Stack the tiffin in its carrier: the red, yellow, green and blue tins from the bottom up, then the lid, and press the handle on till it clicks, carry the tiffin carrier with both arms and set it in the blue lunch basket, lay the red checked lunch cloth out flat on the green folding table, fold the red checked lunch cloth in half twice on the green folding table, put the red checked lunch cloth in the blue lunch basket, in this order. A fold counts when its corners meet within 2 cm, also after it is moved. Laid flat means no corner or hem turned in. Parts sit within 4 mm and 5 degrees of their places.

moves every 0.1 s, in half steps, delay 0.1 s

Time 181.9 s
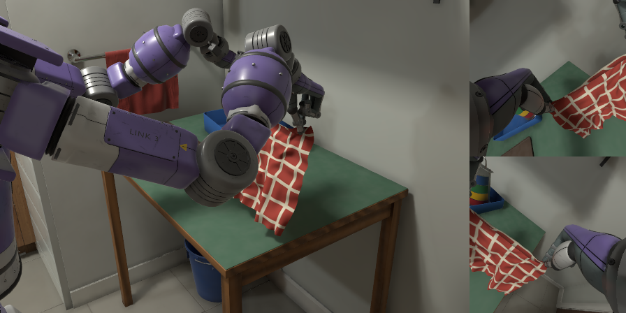C525 R535599492502600501579498561000t509544623i517549625m506545563r490543555e491581412 L505599538502600501412503453000t515462626i517449626m506455563r490457556e415586524

R489534494502500499500 L488534492
R473532481498500501500 L471532483500500500500
R459530475497500503500 L458530473498500504500
R451530469497500505500e493524461 L450530467497500505500
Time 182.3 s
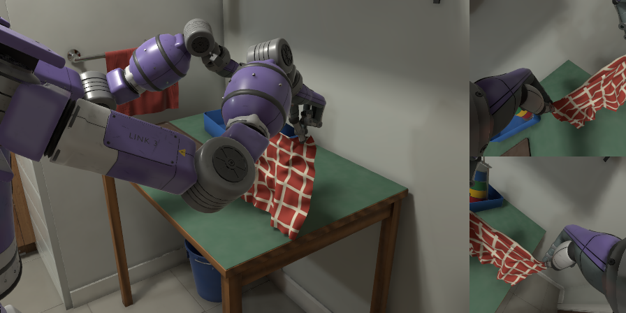C525 R532605490502600501579498562000t509544623i517549625m506545563r490543555e489586407 L502606536502600501412503453000t515462626i517449626m506455563r490457556e410591524

R447530467497500505500 L446530465497500505500
R447530464497500505500 L446530465497500505500
R446532465497500505500 L446534465497500508500
R447532467495500507500 L446534465497500508500
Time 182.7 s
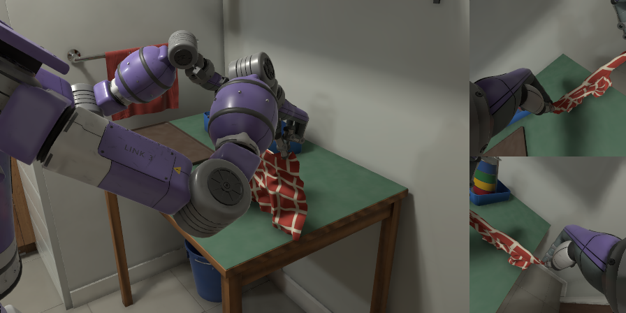C525 R521612483499600499579501562000t509544623i517549625m506545563r490543555e487592399 L491612529499600499412499453000t515462626i517449626m506455563r490457556e402598523

R444536464494500508500 L443536462495500510500e457524500
R441536464492500509500 L440536462495500510500
R440536462492500509500 L440538462495500510500
R440538462494500508500 L440540462495500510500
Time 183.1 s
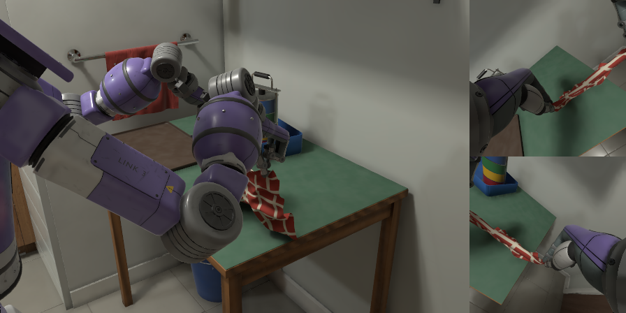C525 R509619476493600495579508561000t509544623i517549625m506545563r490543555e483597392 L479619521493600496412492453000t515462626i517449626m506455563r490457556e393603522

R443538462494500508500 L443538462495500510500
R443540462494500508500 L443538462495500510500
R446536465494500508500 L444536464495500510500
R448534468494500508500 L447534467495500510500
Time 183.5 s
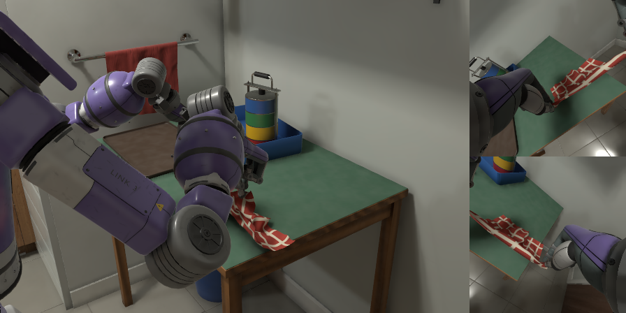C525 R497627467488599491578515561000t509544623i517549625m506545563r490543555e478601385 L466627513487599493413485454000t515462626i517449626m506455563r490457556e384608520

R452532470494500508500 L451532469495500510500
R452532470492500509500 L454530472495500510500
R456530472494500508500e489506478 L456528472495500510500
R456530472494500508500e487506477 L455528470495500510500
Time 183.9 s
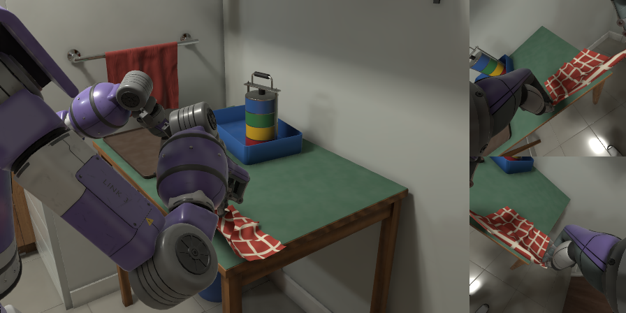C525 R487633461482598487577522560000t509544623i517549625m506545563r490543555e474604380 L456634506480598490414478454000t515462626i517449626m506455563r490457556e377611518

R456528472494500508500 L454528472495500510500
R456528475494500508500 L455526473495500507500
R460526476492500507500 L459526475495500507500
R469522480494500505500 L467522478497500505500
